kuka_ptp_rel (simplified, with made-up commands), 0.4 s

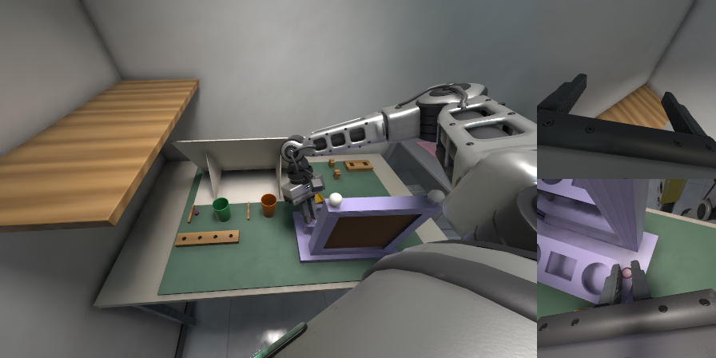R joints 84 57 -112 104 -79 87 -139, 303 -282 123, -50 -4 -86, -6 100 0, 15. L joints 151 8 -105 45 -92 88 -134, 534 146 805, 85 27 -45, 30 -95 0, 110. Torso joints 482. Base. Head -29 46. Camera 111 -39 576, 61 -33 -72, -48 -88 0

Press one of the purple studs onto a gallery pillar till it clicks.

R: PTP_REL {A1 -1.34, A2 -0.48, A3 -0.38, A4 -1.00, A5 -0.80, A6 -1.27, A7 -0.52}
R: GRIP(0.0)
